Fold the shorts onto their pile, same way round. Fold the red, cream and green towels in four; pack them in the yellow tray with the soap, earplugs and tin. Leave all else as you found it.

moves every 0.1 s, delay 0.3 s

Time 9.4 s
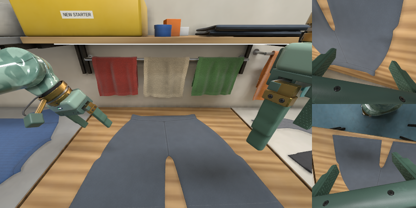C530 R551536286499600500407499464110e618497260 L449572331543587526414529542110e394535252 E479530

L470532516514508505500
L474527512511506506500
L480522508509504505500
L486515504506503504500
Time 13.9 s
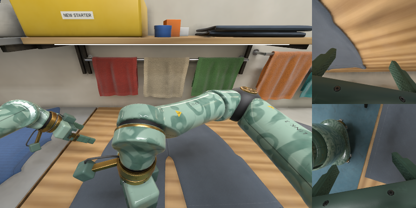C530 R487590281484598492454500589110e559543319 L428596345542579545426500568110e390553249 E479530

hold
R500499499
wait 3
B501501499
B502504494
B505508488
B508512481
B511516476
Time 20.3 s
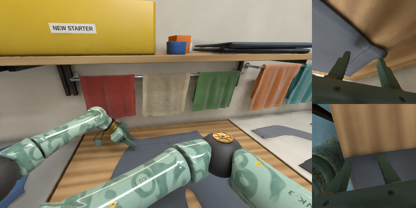C525 R462612265483599497481500598055e537557297 L473610367557579524461500592055e418563286 E495525

hold
hold
L500498499
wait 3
R501502500 L500501499
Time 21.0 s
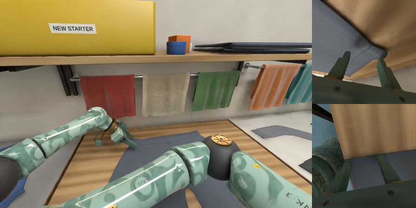C525 R462612265483599497481500598055e537557298 L473610367557579524461500592055e417563286 E495525

R501505501 L500506499
R502508502 L501509500
R502509502 L501510500
R502508501 L500509499
R501505500 L500506499
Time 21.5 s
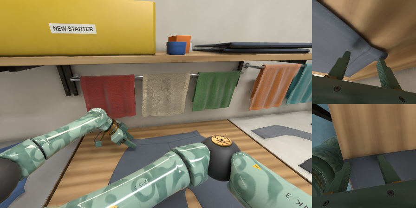C525 R463614266483599497481500598055e537558298 L473612367557579524461500592055e418564285 E495525

R500503500 L500504500
R500502500 L500504499
R500502500
R500503500
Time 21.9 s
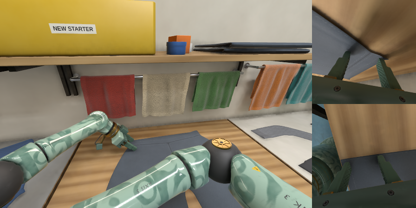C525 R463616266483599497481500598055e538560298 L473615367557579524461500592055e418565285 E495525

hold
R500502500
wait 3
L500503499
hold
hold
L500503500
L500503500501500501500
L500504500502500502500
hold
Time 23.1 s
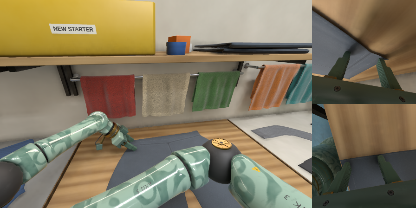C525 R463617266483599497481500598055e538560298 L473615367557578525461499592055e418566286 E495525

hold
R500503500
hold
hold
hold
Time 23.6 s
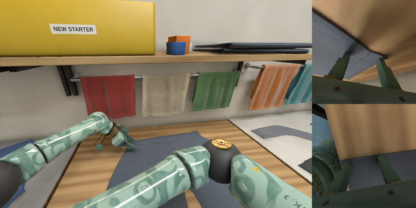C525 R463617266483599497481500598055e538560298 L473615367556579526461497592055e417566285 E495525

hold
R500502500500501500492 L500504500500500500492
hold
R500503500500500500492 L500504500500500500492
hold
R500503500500500500492 L499504500499500501492
hold
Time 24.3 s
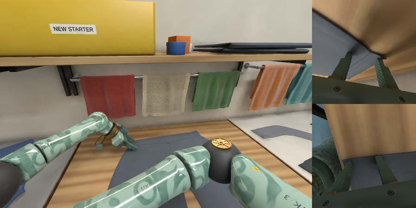C525 R463617266483599497482500598040e538560298 L473615367557578526462498592041e417566285 E495525

R500503500500500500492 L499504500500500501492
hold
R500503499500500500492 L499504500500500501492
hold
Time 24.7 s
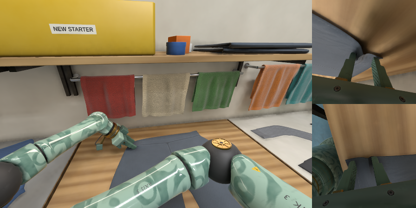C525 R463617267483598497482500598025e538560298 L473615367557578525462498592026e417566285 E495525

R500502498499500500492 L499504501499500500492
hold
R500503498499499500495 L499504501500499501494
hold
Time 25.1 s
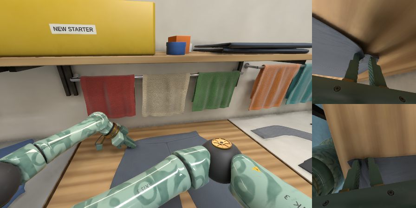C525 R463617267483598498482499598012e538560298 L473615367557578525462498593014e418566285 E495525

L499504502500499501497
hold
R500503497499500500496
hold
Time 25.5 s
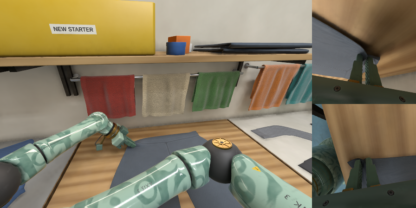C525 R463617267483598498481499598010e538560298 L473615367557579525462498592005e417566285 E495525

L499504503501500500497
hold
hold
hold
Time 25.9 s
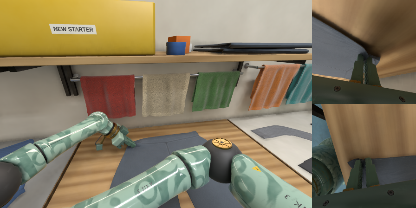C525 R463617267482598498482498598009e538560298 L473615367557579525462499593004e417566285 E495525

R502500499 L500502502500499501500
R504497501498500499500 L502499501
R506492502497500499497 L505495500500499501500
R509487503497500499497 L507490499499498500500
R513484503497499500497 L508488500
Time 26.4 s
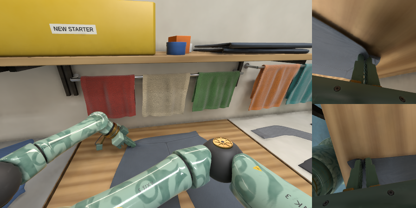C525 R464616268483599498482499598008e539559298 L473615366556579524462499593004e417565285 E495525

R516481502497499500500 L510487502
R518481502496500499497 L511488502
R518481502496500499500 L511488502
R519482502496500499500 L510489502
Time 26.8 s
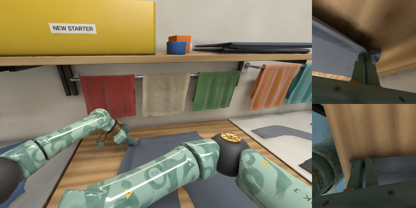C525 R469610269483598494481503598008e545556300 L477611366556579524461500592004e419563286 E495525

R520483502496500499500 L510490503
R520483502496500499500 L511491503
R520484502497500499500 L511491502
R520484502498500499500 L511491502
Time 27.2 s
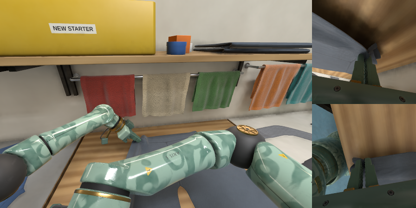C525 R477602271484598489481508598007e553553302 L481606367556579524461500592004e422561287 E495525

R520486502 L510492502
R521486503 L510493503
R521486503 L510493502
R522487502 L510493502
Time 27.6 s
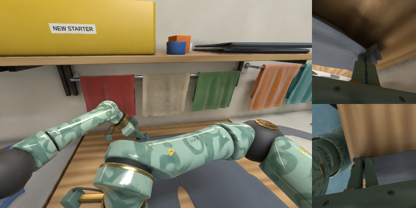C525 R485595272485598486481511598007e562549303 L485603368556579524461500592004e425559288 E495525

R521487503 L510493502
R520489503 L509495502
R517491502 L507496502
R513493501 L506497502
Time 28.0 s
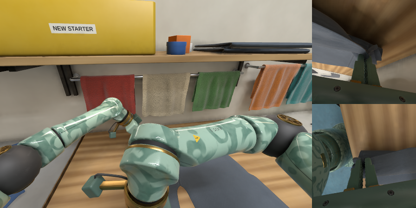C525 R494590274485598486481511598007e571546302 L490600369556579524461500592004e430557290 E495525

R509495501 L504497501
R505497500
hold
hold
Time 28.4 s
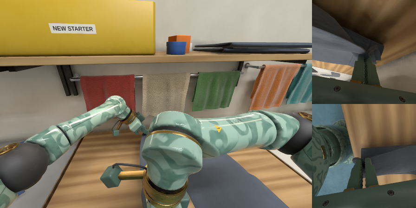C525 R500587275485598486481511598007e577544301 L492599370556579524461500592004e433557290 E495525

hold
R500500498
hold
hold
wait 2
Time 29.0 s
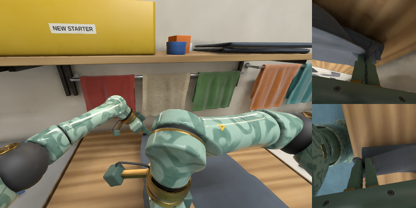C525 R501586275485598486481512598007e578544301 L492599370556579524461500592004e433556290 E495525

R499499499 L499500500
R498499499e496504501 L498500500 B500498500
R496500498 L496499499 B500496500
R495500498 L495499499 B501494500
R493499498 L493499499 B501493500
R491499497 L490500499 B501491500
R490500497 L489500498 B501490500
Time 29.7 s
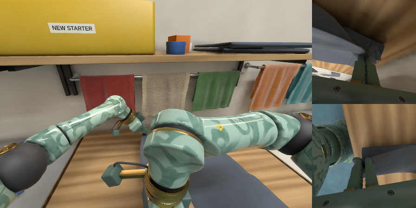C525 R499586275485598485481512598007e576545301 L491599369556579524461500592004e431556290 E495525

R490500497 L489499497 B501489500
R488500496 L487500497e487498497 B501488500
R486499496 L486500497 B502487500
R486499496 L485499497 B502486500
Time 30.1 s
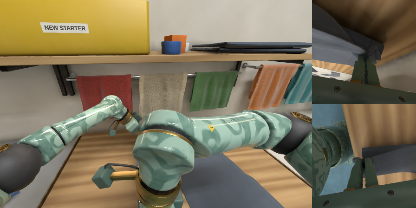C525 R496586274485598485481512598007e572544302 L488599369556579524460500592004e428557289 E495525

R485500496 L485500497 B502484500
R485499496 L484500497 B501484500
R485499495 L484500496 B501484500
R484499495 L483500496 B502484500
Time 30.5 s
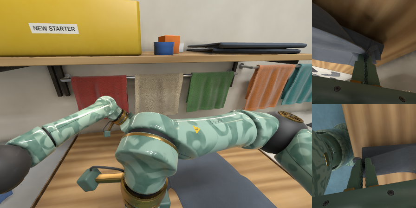C525 R490586273485598485481512598007e566544303 L482599368556579524460500592004e423557288 E495525

R483500496 L482500497 B502483501
R484500497 L484500497 B502483500
R483499495 L483499496 B502483500
R484499495 L484499497 B502484500
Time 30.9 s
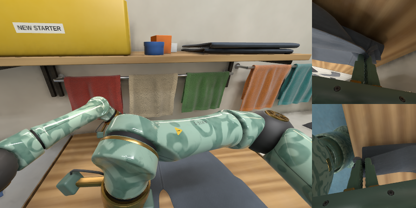C525 R483586272485598486481512598007e559544302 L475599366556579524460500592004e417558286 E495525

R484500496 L484500497 B502485500
R485500496 L485500497 B501485500
R487499496 L486499497 B501486500
R488499496 L487499497 B501487501
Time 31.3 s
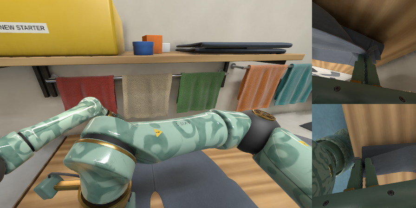C525 R476586270485598486481512598007e552543302 L468599365556579524460500592004e412558284 E495525

R488499496 L488500498 B502488500
R489500497 L489501498 B501489500
R491499497 L491500498 B501491500
R493499497 L492499498e494497498 B501493500
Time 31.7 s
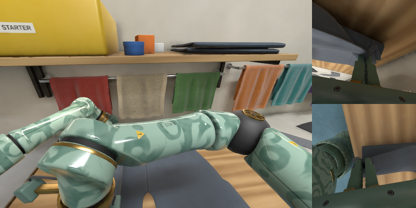C525 R471586269485598486481512598007e546543301 L463599364556579524461500592004e408559282 E495525

R493499497 L493499498 B501494500
R495500498 L495500499 B500495500
L497499499
R499499498 B500499500
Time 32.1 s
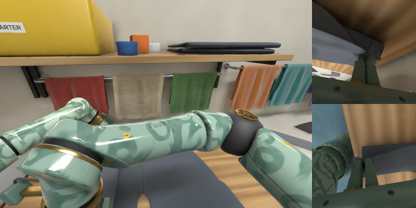C525 R467586268485598486481511598007e543542300 L459599363556579524461500592004e406558281 E495525

hold
hold
hold
hold
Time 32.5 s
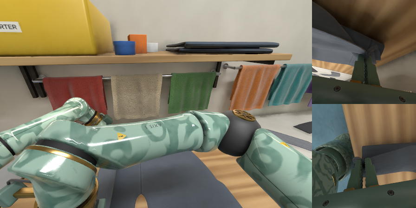C525 R466586268485598486481511598007e542542299 L458599363556579524461500592004e405558281 E495525

hold
hold
L500499499
hold
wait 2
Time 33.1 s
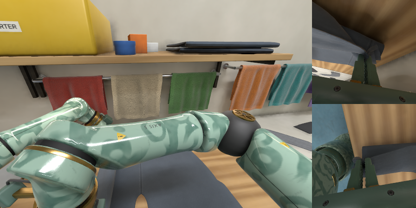C525 R466586268485598486481511598007e542542299 L458599363556579524461500592004e405558281 E495525

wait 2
R501499500500500502500 L500499500500500502500
R502499500499500504500 L500499500500500504500
R504498501499500506500 L500499500501500507500
R504498501498500508500 L500499499501499510500
R505497501498500510500 L500498499501499513500
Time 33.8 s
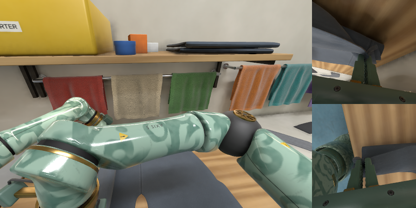C525 R467586268482597485481511598007e544543300 L458598363554581524460499592004e405557281 E495525

R506497501498500511500 L500498499501499514500
R506497502498500512500 L500498499501499515500
R506498502497500512500 L499498499501499515500
R506497502497500512500 L499498499502499514500
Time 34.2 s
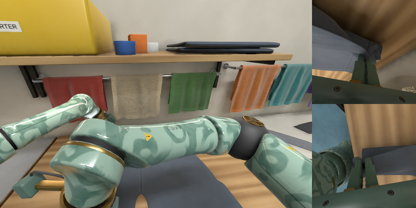C525 R469585269469594483479511597007e552549302 L458598362540588525460492591004e407552282 E495525

R506497501498500512500 L500498499502499514500
R506497501498500512500 L500498499501499514500
R507497501497500511500 L501498499501499515500
R507497502498500511500 L500499499501499514500
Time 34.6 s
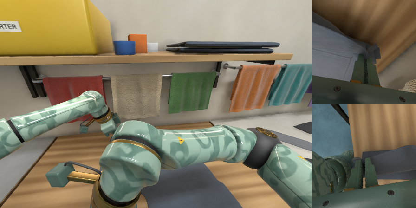C525 R471584270453586480477510597007e563557302 L458598362520594527462482590004e411548284 E495525

R507498502499500511500 L500498499502498514500
R507498501500500511500 L500499499502497514500
R507498501500499510500 L501498500502497514500
R507498502500499510500 L501498500501497514500
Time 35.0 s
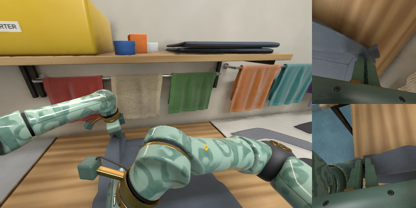C525 R474584271439577478476509597007e573566300 L458597362499596529464473589004e417544287 E495525

R507498502500500510500 L501498499502497514500e520492504
R508497501501500510500 L501498499502497514500
R508497501501499510500 L501497499502497514500
R508498501501499510500 L501497499502497514500
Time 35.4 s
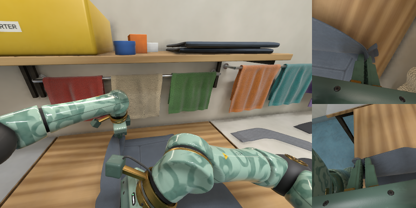C525 R477583272429567478474505597007e582573296 L458597362479593530467464587004e425541289 E495525

R507499501500499510500 L502498499502497514500
R507498501500500509500 L502498499502497512500
R506498501500500508500 L502498499501498511500
R504498500501500506500 L501498499501499508500
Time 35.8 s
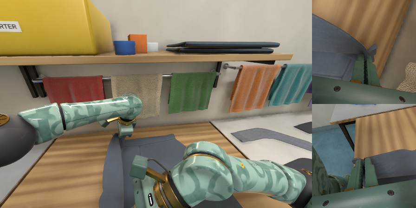C525 R480582273420556478473499596007e591580290 L459596362459586531471456585004e435539290 E495525

R503499500500500504500 L501498499501499506500
R502499500500500502500
hold
hold
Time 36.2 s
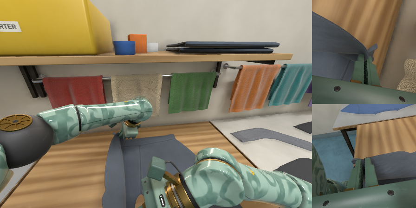C525 R482582274416549478473496596007e595583287 L459596362449580531475452584004e441540291 E495525

hold
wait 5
B501494500
B502483500
B503469500
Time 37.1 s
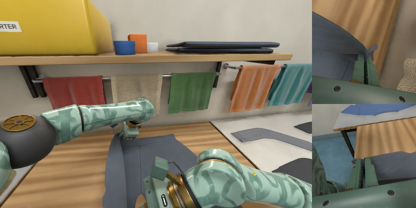C525 R483582274415548478473496596007e596584286 L459595362447579531475451584004e442540291 E495525

B504457500
L502499500 B506447501
B506441501
B506439501
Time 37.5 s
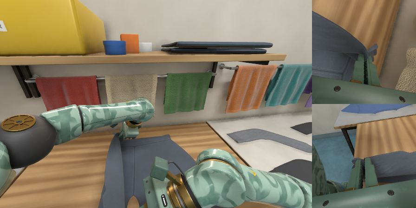C525 R483582274415548478473496596007e596584286 L460595362447579531475451584004e442540291 E495525

B506440501
B506446501
B505454500
B504466500
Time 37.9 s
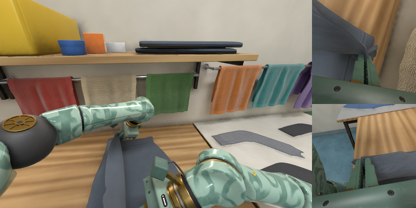C525 R483582274415548478473496596007e596584286 L459595362447579531475451584004e442540291 E495525

L499499499501500500500 B502480500
hold
hold
hold
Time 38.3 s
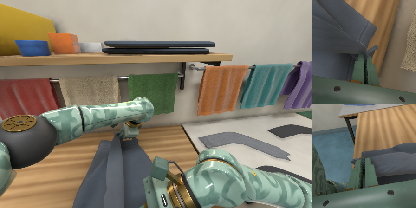C525 R483582274415548478473496596007e595584286 L459596362447579531475451584004e442540290 E495525

hold
hold
hold
hold
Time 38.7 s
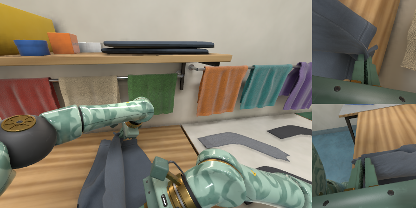C525 R483582274415548478473496596007e596584286 L459596362447579531475451583004e442540291 E495525

hold
hold
hold
hold
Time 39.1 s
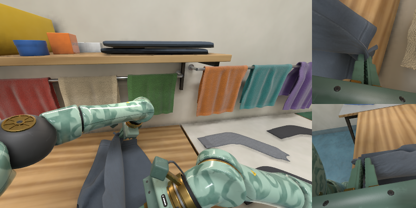C525 R483582274415548478473496596007e596584286 L459596362447579531475451583004e442540291 E495525

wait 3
R503501500 L502500500
R507502501500500499500 L503501500501500499500
R512504502 L506502500501500498500
R515506502501500498500 L507502501
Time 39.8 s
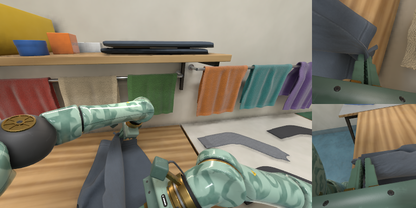C525 R483582274415548478473496596007e596584285 L460596362447579531475451583004e442540291 E495525

R519508503501500498500 L509503502500500498500
R521509504500500497500 L509504502501500497500
R521510504500500497500 L509506501501501497500
R520511503500500497500 L509506501501501497500
